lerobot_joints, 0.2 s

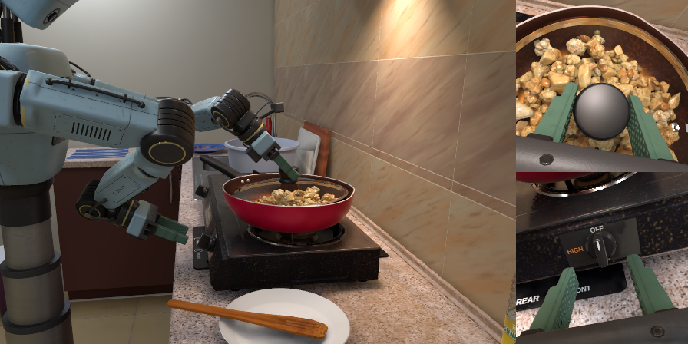R joints 79 -6 -137 119 -164 111 145, 342 -11 79, 90 0 -43, 0 -100 0, 50. L joints 71 11 -73 84 -150 82 65, 604 2 217, 69 -3 -72, -4 -100 0, 48. Torso joints 386. Camera 370 -965 448, 15 96 -23, 99 -16 0
{"right_j1.pos": 79.4, "right_j2.pos": -6.3, "right_j3.pos": -137.1, "right_j4.pos": 119.3, "right_j5.pos": -164.0, "right_j6.pos": 111.5, "right_j7.pos": 144.8, "right_grip.pos": 46, "left_j1.pos": 70.8, "left_j2.pos": 10.8, "left_j3.pos": -72.7, "left_j4.pos": 84.2, "left_j5.pos": -150.0, "left_j6.pos": 82.1, "left_j7.pos": 65.1, "left_grip.pos": 43, "t1.pos": 386.2}

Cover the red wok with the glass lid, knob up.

{"right_j1.pos": 79.5, "right_j2.pos": -6.4, "right_j3.pos": -137.0, "right_j4.pos": 119.5, "right_j5.pos": -164.0, "right_j6.pos": 111.6, "right_j7.pos": 144.8, "right_grip.pos": 46, "left_j1.pos": 70.4, "left_j2.pos": 11.0, "left_j3.pos": -73.4, "left_j4.pos": 84.4, "left_j5.pos": -150.4, "left_j6.pos": 81.6, "left_j7.pos": 65.7, "left_grip.pos": 34, "t1.pos": 385.6}
